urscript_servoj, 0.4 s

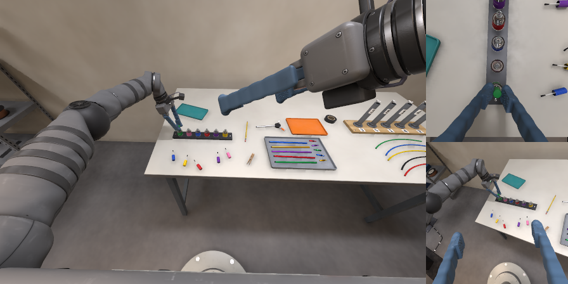R joints 100 41 -43 142 -124 117 37, 352 -74 467, 56 46 -69, 51 -85 -16, 124. L joints 83 18 -98 34 -96 93 -114, 708 198 71, -4 -28 -96, -99 14 0, 13. Camera 99 1 625, 67 1 -74, 2 -100 0
servoj([1.7466, 0.7238, -0.7539, 2.4866, -2.1630, 2.0465, 0.6493]) # right
rq_move(0) # right
servoj([1.4522, 0.3179, -1.7043, 0.5892, -1.6803, 1.6185, -1.9857]) # left
rq_move(228) # left

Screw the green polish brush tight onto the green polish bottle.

servoj([1.7454, 0.7247, -0.7526, 2.4871, -2.1624, 2.0456, 0.6491]) # right
servoj([1.4546, 0.3088, -1.7113, 0.5789, -1.6852, 1.6252, -1.9988]) # left
rq_move(172) # left
